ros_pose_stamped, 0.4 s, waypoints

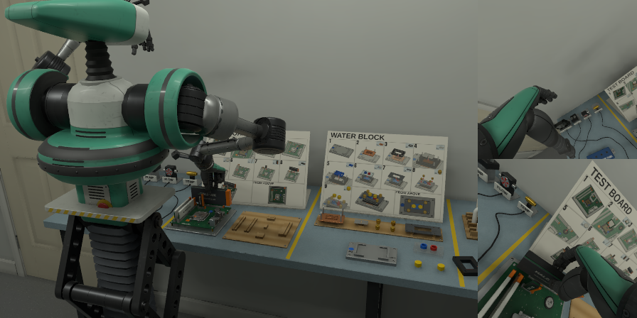R 470 -60 84, 1 0 -100, 100 -2 1, 14, tips 17 33 123, 25 62 126, 8 61 125, -10 43 56, -22 42 51. L 529 200 601, 1 0 -100, -100 0 -1, 96, tips 15 12 123, 21 -106 124, 4 -106 125, -13 -107 122, -28 -104 102. Base. Camera -898 -684 735, 88 33 -33, 33 -94 -5
right_pose: {position: {x: 0.4704, y: -0.0597, z: 0.0842}, orientation: {x: 0.713, y: 0.701, z: 0.005, w: 0.006}}
right_gripper: {position: 0.0137}
right_thumb: {thumb_x: 0.0173, thumb_y: 0.0327, thumb_z: 0.1233}
right_index: {index_x: 0.0248, index_y: 0.0615, index_z: 0.1256}
right_middle: {middle_x: 0.0076, middle_y: 0.0614, middle_z: 0.1250}
right_ring: {ring_x: -0.0101, ring_y: 0.0428, ring_z: 0.0561}
right_little: {little_x: -0.0218, little_y: 0.0416, little_z: 0.0508}
left_pose: {position: {x: 0.5294, y: 0.2002, z: 0.6006}, orientation: {x: -0.707, y: 0.707, z: -0.002, w: 0.002}}
left_gripper: {position: 0.0960}
left_thumb: {thumb_x: 0.0151, thumb_y: 0.0120, thumb_z: 0.1231}
left_index: {index_x: 0.0211, index_y: -0.1057, index_z: 0.1242}
left_middle: {middle_x: 0.0040, middle_y: -0.1062, middle_z: 0.1253}
left_ring: {ring_x: -0.0125, ring_y: -0.1069, ring_z: 0.1215}
left_little: {little_x: -0.0281, little_y: -0.1044, little_z: 0.1022}
base: {forward: 0.0000, left: 0.0000, turn_left: 0.000}

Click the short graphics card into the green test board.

right_pose: {position: {x: 0.4710, y: -0.0587, z: 0.0897}, orientation: {x: 0.715, y: 0.699, z: -0.003, w: 0.000}}
right_gripper: {position: 0.0003}
right_thumb: {thumb_x: 0.0173, thumb_y: 0.0540, thumb_z: 0.1157}
right_index: {index_x: 0.0220, index_y: 0.0502, index_z: 0.1217}
right_middle: {middle_x: 0.0054, middle_y: 0.0475, middle_z: 0.1199}
right_ring: {ring_x: -0.0103, ring_y: 0.0430, ring_z: 0.0554}
right_little: {little_x: -0.0215, little_y: 0.0416, little_z: 0.0507}
left_pose: {position: {x: 0.5316, y: 0.1988, z: 0.6004}, orientation: {x: -0.707, y: 0.707, z: -0.001, w: 0.001}}
base: {forward: 0.0001, left: 0.0000, turn_left: 0.000}
